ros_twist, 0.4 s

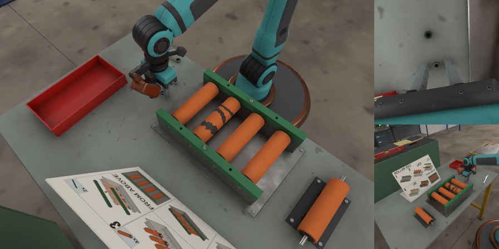R 583 20 9, 0 0 -100, -22 98 0, 36. Camera 784 497 650, -27 -43 -86, -83 55 -2

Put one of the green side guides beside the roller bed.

twist: {linear: {x: 0.002, y: 0.004, z: 0.119}, angular: {x: 0.00, y: 0.01, z: -0.12}}
gripper: {position: 0.036}
